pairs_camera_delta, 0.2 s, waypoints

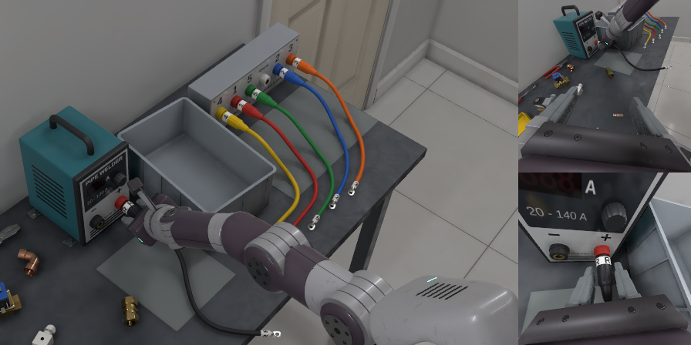R -253 85 1644, -49 -7 87, 61 -74 28, 36. L -257 333 1247, -3 -30 95, 90 41 16, 94. Camera 1343, 9 -68 -73

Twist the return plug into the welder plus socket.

R: position x=+0 y=+0 z=+0 rotation rx=-0.3 ry=-0.3 rz=+0.2 grip=-36 | L: position x=+0 y=+0 z=+0
